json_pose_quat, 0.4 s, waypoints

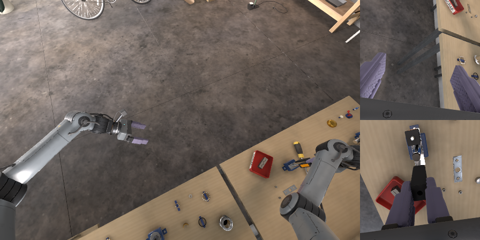R 287 -673 204, 0 -1 -100, -92 -40 0, 20. L 462 171 260, -4 -80 -59, -89 -24 38, 94. Base. Camera 219 -2 971, 40 -2 -92, -4 -100 0
{"right": {"position": [0.287, -0.673, 0.204], "rotation": [0.003, 0.836, -0.549, 0.001], "gripper": 0.020}, "left": {"position": [0.462, 0.171, 0.260], "rotation": [0.391, 0.755, -0.476, 0.223], "gripper": 0.094}, "base": [0.000, 0.000, 0.000]}

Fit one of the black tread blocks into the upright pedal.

{"right": {"position": [0.287, -0.673, 0.144], "rotation": [0.003, 0.835, -0.550, 0.000], "gripper": 0.000}, "left": {"position": [0.462, 0.170, 0.260]}}
